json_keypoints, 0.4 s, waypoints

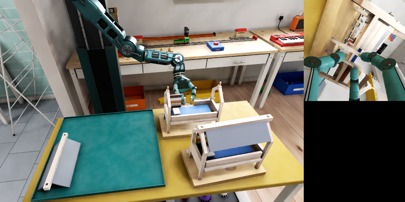R 369 458 87, 99 1 -12, 12 -1 99, 35, tips 0 -30 153, 21 12 156, -21 12 155. Base. Camera 1043 250 619, -79 5 -61, 9 99 -4
{"arm": {"points": [249.9, 456.5, 101.0, 365.9, 458.0, 59.6, 372.3, 457.6, 114.3], "thumb": [0.0, -29.6, 152.8], "index": [20.7, 11.9, 155.6], "middle": [-20.8, 12.0, 155.4]}, "base": [0.0, 0.0, 0.000]}

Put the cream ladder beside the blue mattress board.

{"arm": {"points": [250.0, 456.7, 100.8, 365.5, 458.4, 56.2, 372.7, 457.9, 117.1], "thumb": [0.0, -30.2, 152.8], "index": [24.7, 13.9, 154.6], "middle": [-24.8, 14.0, 154.4]}}
